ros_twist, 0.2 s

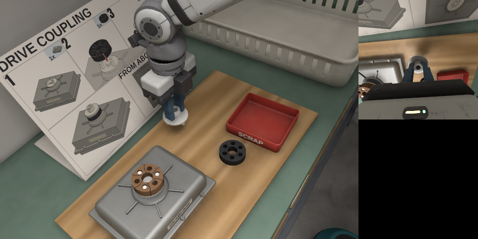R 604 164 939, 0 0 -100, 1 -100 0, 23. Camera 253 501 1442, 48 -47 -74, -77 -63 -9

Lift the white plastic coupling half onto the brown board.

twist: {linear: {x: 0.006, y: -0.013, z: -0.144}, angular: {x: 0.00, y: 0.00, z: 0.00}}
gripper: {position: 0.001}
